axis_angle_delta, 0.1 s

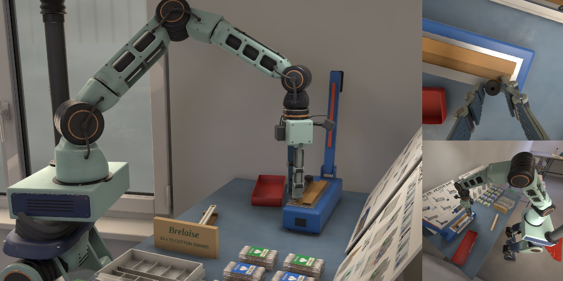R 571 67 100, 1 0 -100, 23 -97 0, 33. Base. Camera 512 -1081 463, -13 97 -20, 99 13 -1

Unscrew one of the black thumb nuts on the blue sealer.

position: 0.0 0.1 0.0; rotation: 0.00 0.00 -1.00 15.0; gripper: 1.3
base: 0.0 0.0 0.0
